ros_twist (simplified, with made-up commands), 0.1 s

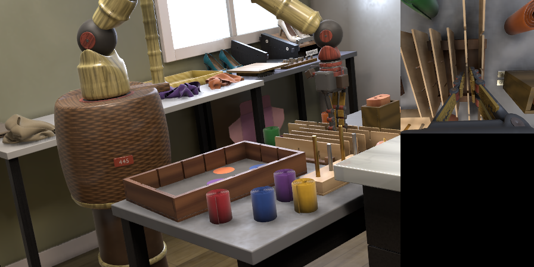R 471 597 51, 0 -1 -100, -42 91 -1, 13. Camera 2051 -202 498, -95 24 -23, 27 95 -14

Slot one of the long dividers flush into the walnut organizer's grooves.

twist: {linear: {x: -0.003, y: -0.004, z: 0.001}, angular: {x: -0.03, y: 0.01, z: 0.00}}
gripper: {position: 0.000}
